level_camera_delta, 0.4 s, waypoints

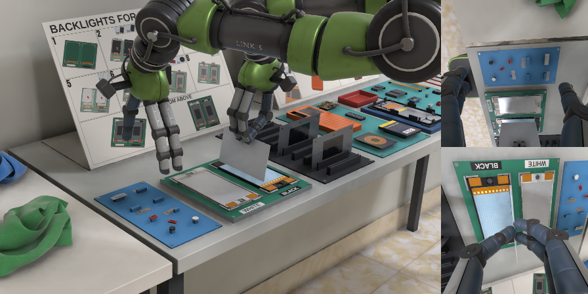R 62 469 1162, -19 97 -18, -70 -26 -67, 0, tips 0 -6 144, 12 7 146, -12 7 146. L -107 433 1005, 0 100 0, -56 1 83, 126, tips 0 75 145, 12 -74 147, -12 -74 147. Base. Camera 1366, 1 39 92, 100 -3 0

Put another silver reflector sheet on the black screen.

R501504501501500501500t500508496i500494498m500493497 L500500500 B500500500
